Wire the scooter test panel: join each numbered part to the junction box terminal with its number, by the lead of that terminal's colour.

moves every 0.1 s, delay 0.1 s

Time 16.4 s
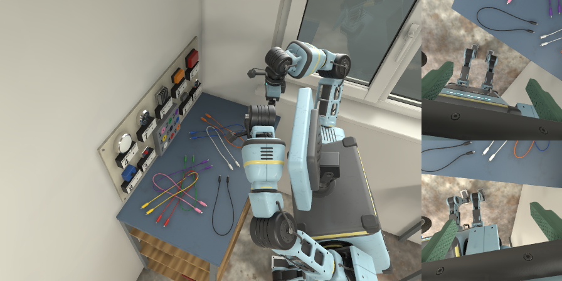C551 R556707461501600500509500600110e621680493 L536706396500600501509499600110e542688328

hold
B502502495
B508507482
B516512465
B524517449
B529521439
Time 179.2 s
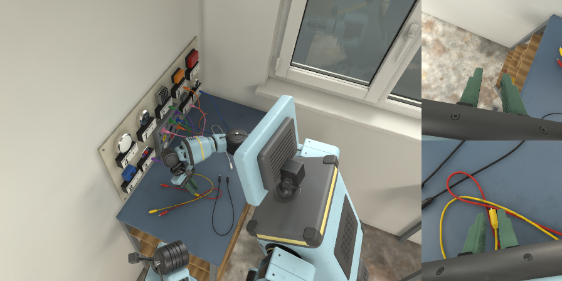C551 R484809423552581471451500413018e530763462 L452747318459591510525500597028e495749259

R501515499
R501518498
R500515499
R500511500e500502499
R500506500
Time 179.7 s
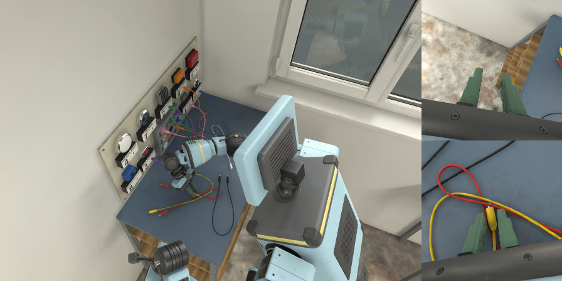C551 R485816423552580471451500413018e530767461 L452747318459591510525500597028e495748259

hold
hold
hold
hold
R500501500500500501482
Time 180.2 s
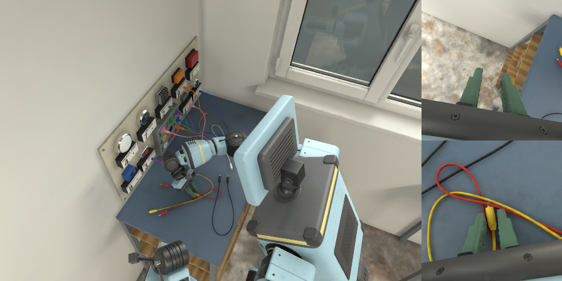C551 R485816423552580471451500413018e530766461 L452747318459590510525500597028e495748259

hold
hold
hold
hold
hold
R495490504500505500500
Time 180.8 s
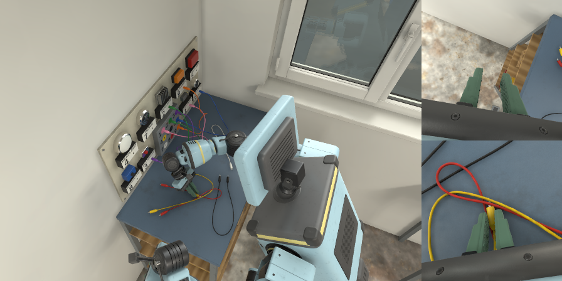C551 R485816423551581471451500413011e530766462 L452747318459590510525500597028e495748259

R490478508499511501500
R490470513498520502500
R494470517497528502500
R497471520496532503500e527491549
R498473520497534503500e533493549
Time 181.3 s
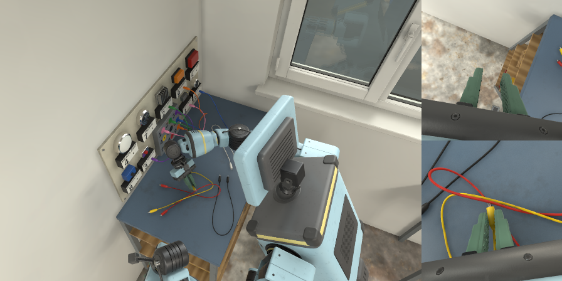C551 R481804429536581454425496434011e537762477 L452747318459590510525500597028e495748259

R500476519497534504500e537494547
R501478519498534504500e539494543
R502479519498534504500e540493538
R502480518499534504500
R503480518499534504500
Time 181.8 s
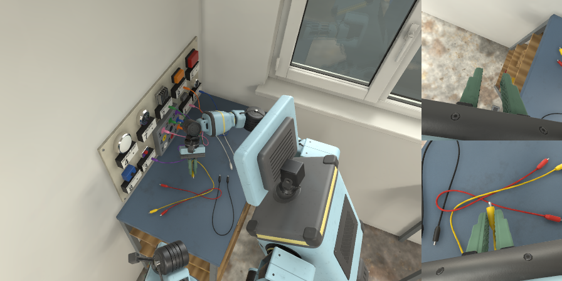C551 R481792439494580441401487493011e558758499 L452747319459591510525500597028e495749259

R503480518500534504500
R502481518500533504500e534483518
R502482519501534504500e530482514
R501483519502534503500e523482509
R500485519502534503500
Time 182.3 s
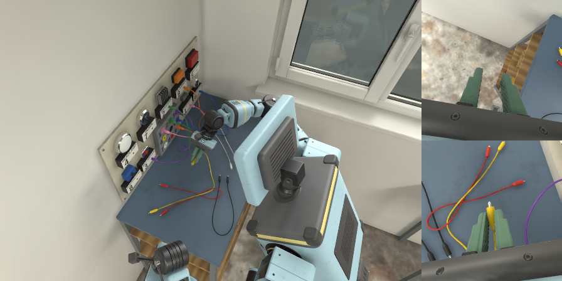C551 R482782449454579459418479553011e575750508 L452747319459591510525500597028e495748259

R498486519502534502500
R497488519503534502500
R494489520504534502500
R491491521503534501500e484484490
R486495522503535501500e477483486
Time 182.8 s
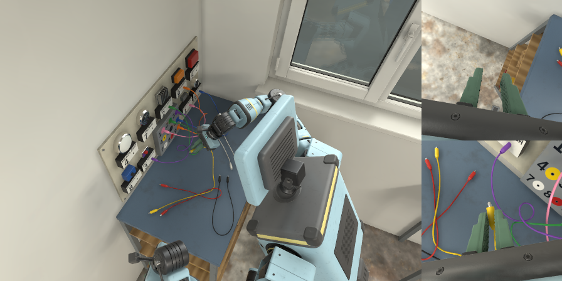C551 R480775460437578500465472589011e574742506 L452747318459590510525500597028e495748259

R481498524504535501500
R473505526504534500500
R465515527504532499500
R461521524503525499500e460504471
R461524520502518500500
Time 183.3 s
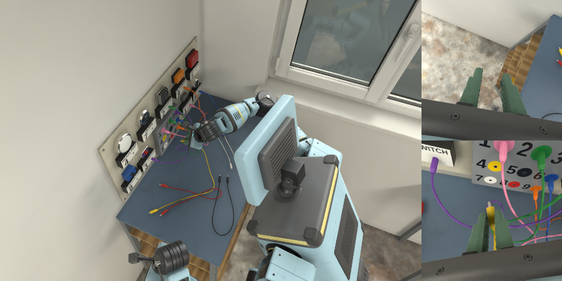C551 R466778474451576542523465591011e554739493 L452747318459591510525500597028e495748259

R469520515502512500500
R477516510501507500500
R488509505500503500500
hold
hold
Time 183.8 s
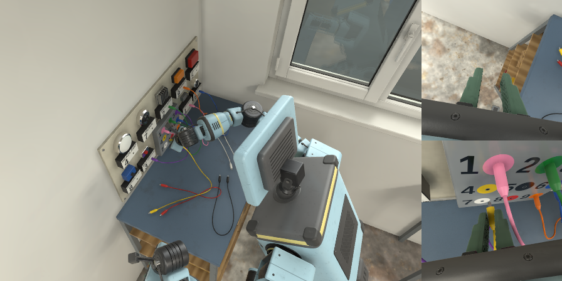C551 R454786480459575552537462585011e546743486 L452747318459591510525500597028e495749259

R500500499500500500500
hold
R497500502500500499500
R495500504499501499500
R493500504499501499500
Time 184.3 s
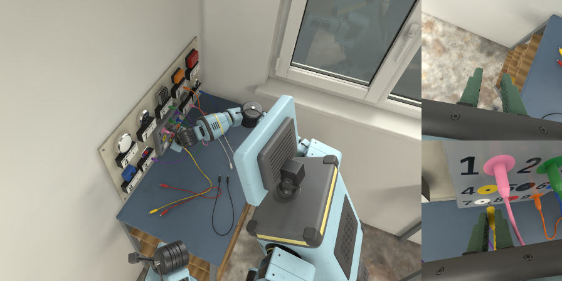C551 R453786480459575552537462585011e545743485 L452747318459591510525500597028e495749259

R493500503
R493500503
R493500503
R492500503
R492500504
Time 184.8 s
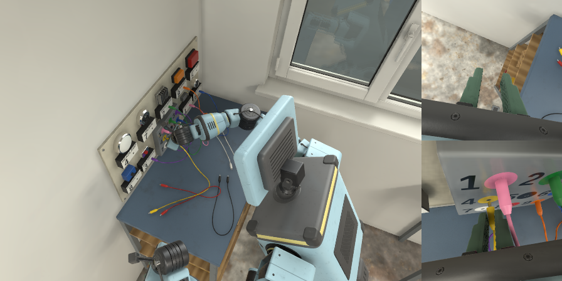C551 R449786482460576551538463585011e542744482 L452747318459591510525500597028e495749259

R491500505
R489500505
R490500505
hold
hold
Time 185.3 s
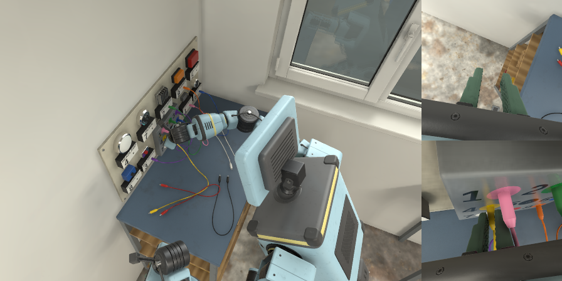C551 R447786483462577551538463585011e541745480 L453747318459590510525500597028e495749259

R498500502
R501500500
R502500499
Re501497502
hold
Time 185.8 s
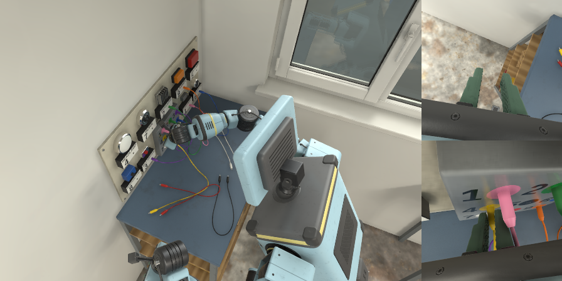C551 R447786483460576551538463585011e542744482 L452747319459591510525500597028e495748259

hold
R500500500500500500500
hold
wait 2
R501500500500500500513
hold
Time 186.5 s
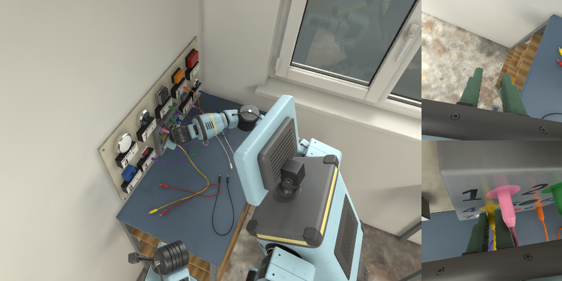C551 R447786483460576551538463585012e542744482 L452747318459591510525500597028e495748259

hold
hold
R501498502500500500505
R507492498498499502500
R515483494496498504500
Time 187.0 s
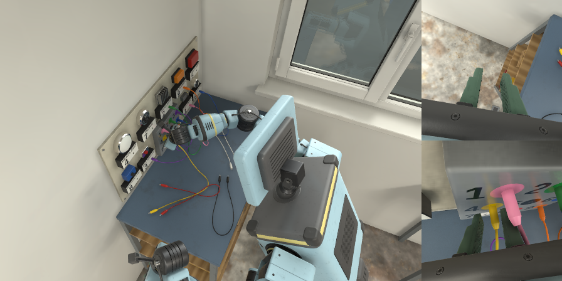C551 R448785482459576550537463586027e543744482 L452747318459591510525500597028e495748258

R523476480494496506500
R527475463493495508500
R524481450493495507500e511491509
R518490444494496505500e500493498
R513497440494496505500e493494491
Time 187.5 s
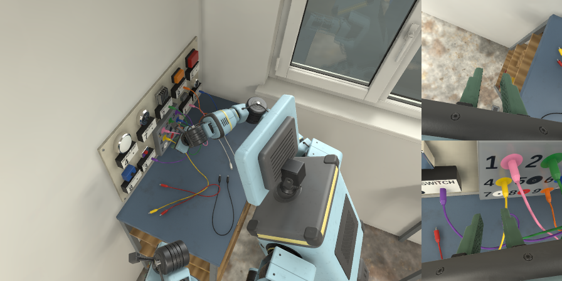C551 R460775462446575538533478592028e549739489 L453747319459590510525500597028e496748258

R511502439494496505500
R504512445494496505500
R496527450494496505500
R486541466494496505500
R478550481494496505500e488531491
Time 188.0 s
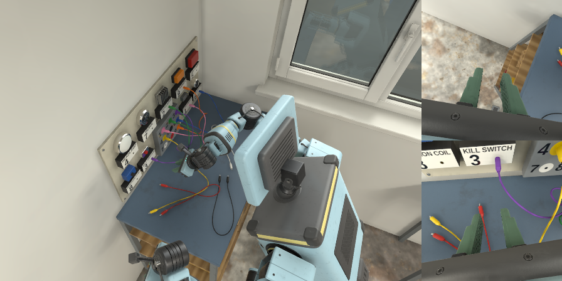C551 R460785434437573525528491596028e541746481 L452747318459591510525500597028e495748259

R476550495495497504500e493530495
R477545502496498504500e497528498
R481536505497498503500
R486527505498498502500
R491515503
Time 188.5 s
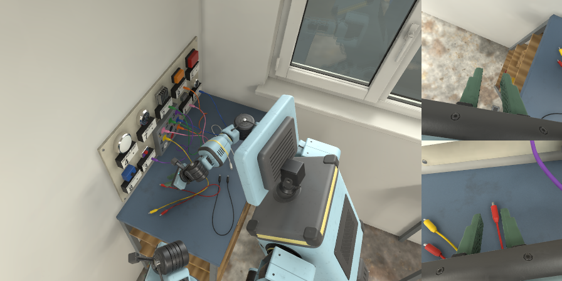C551 R449807434432571518524499597028e539760480 L452747319459590510525500597028e495748259

hold
hold
hold
hold
R495509503
R490517505499501500500
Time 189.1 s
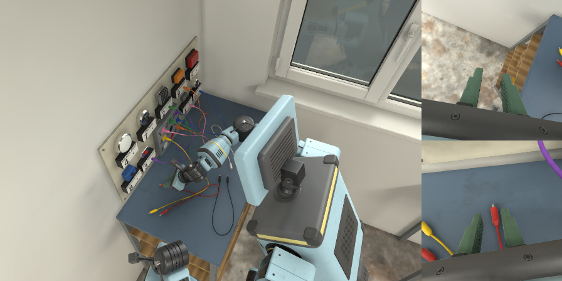C551 R448809434431571517524500597028e539761479 L452747319459590510525500597028e495748259

R491520504
R495515502
R499511501e499504498
R500506500e499500499
hold
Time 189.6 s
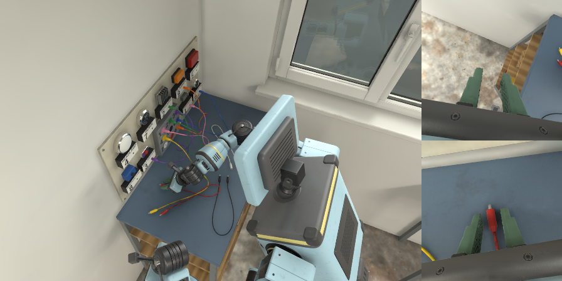C551 R445817435432571517525500597028e538765477 L452747319459590510525500597028e495748258

hold
hold
R500500500500500500472
hold
hold
hold
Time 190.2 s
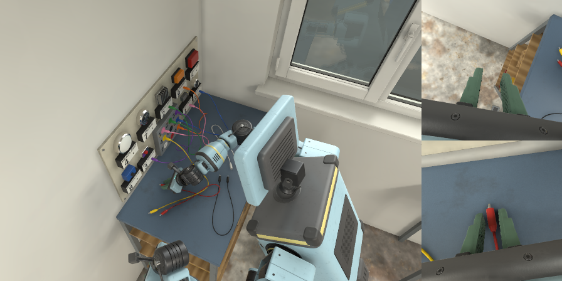C551 R445817435432571517525500597011e538765477 L452747318459591510525500597028e495748259

hold
hold
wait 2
R506488498502501500500
R514475497504501499500
R521461496506501498500e501473504
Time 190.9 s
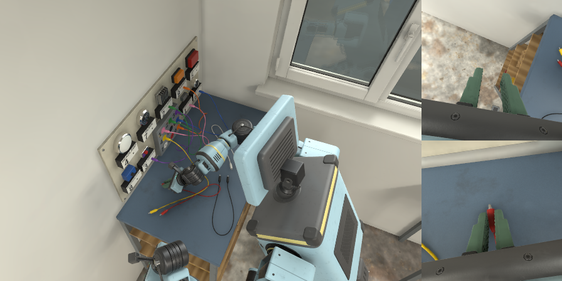C551 R448812435432571520526498597011e538762478 L452747319459591510525500597028e495748259

R526452497508502497500e501466502
R531448503510503497500e505463505
R533451514511503497500e509465508
R533462530512503496500e517472517
R531473544512504496500e524478523
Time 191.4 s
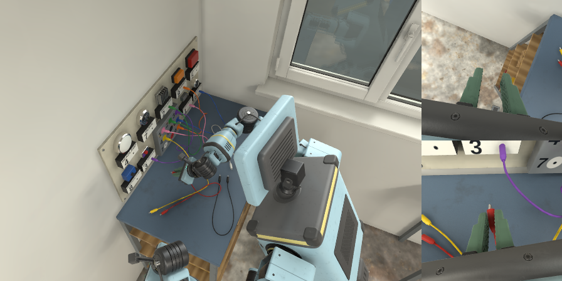C551 R464787440437569536529478593011e543745483 L452747318459590510525500597028e496748258

R526487554511504496500e527487526
R521498560510503496500e531495529
R515504562509503496500e531499527
R510512563510503496500e527506523
R501516561512503496500e518507515
